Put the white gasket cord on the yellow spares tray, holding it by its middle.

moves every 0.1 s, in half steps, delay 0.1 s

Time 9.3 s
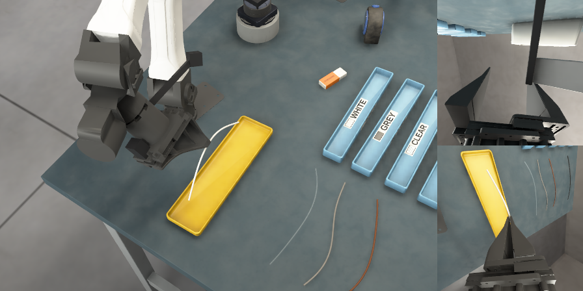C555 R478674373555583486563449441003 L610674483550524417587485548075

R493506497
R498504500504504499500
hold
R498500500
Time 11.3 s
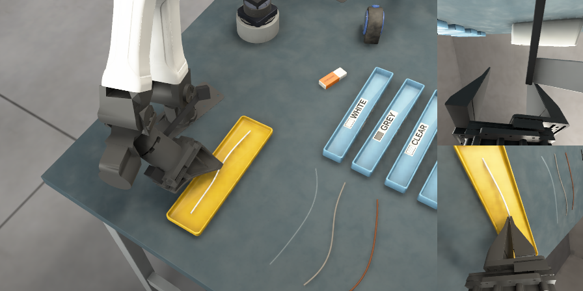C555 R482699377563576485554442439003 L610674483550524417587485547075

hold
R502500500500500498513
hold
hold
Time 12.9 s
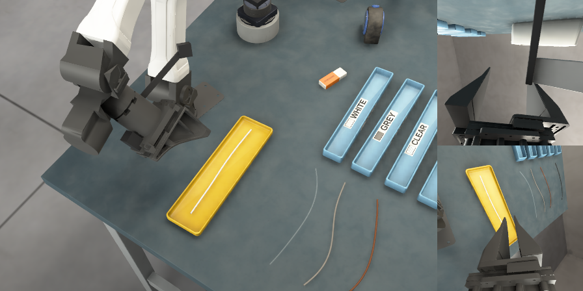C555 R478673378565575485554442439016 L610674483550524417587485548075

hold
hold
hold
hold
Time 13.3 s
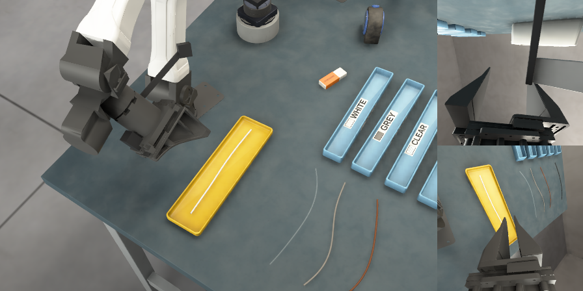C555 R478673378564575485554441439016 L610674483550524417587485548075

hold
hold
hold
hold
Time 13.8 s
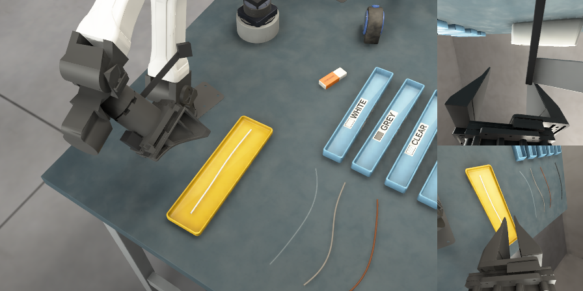C555 R478673378564575485554441439016 L610674483550524417587485548075

done
